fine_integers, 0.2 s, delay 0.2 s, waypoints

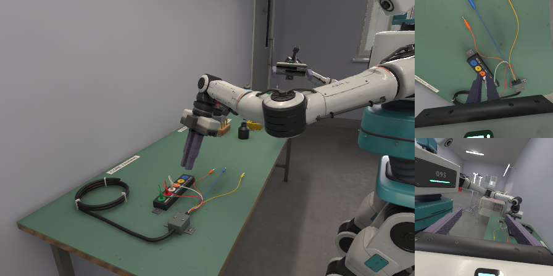R 412 -84 324, -34 94 -7, 94 34 7, 128. L 575 406 92, 17 30 -94, -96 26 -9, 13. Base. Camera 97 982 467, 53 -77 -36, -83 -56 -2
41183,-8367,32389,-9488,-14528,-9767,12800,57454,40553,9217,-17224,22248,1932,1261,0,0,0

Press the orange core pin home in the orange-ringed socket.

41206,-8379,32381,-9493,-14526,-9767,12800,57116,38010,9406,-19586,23273,-858,1261,-52,1,0
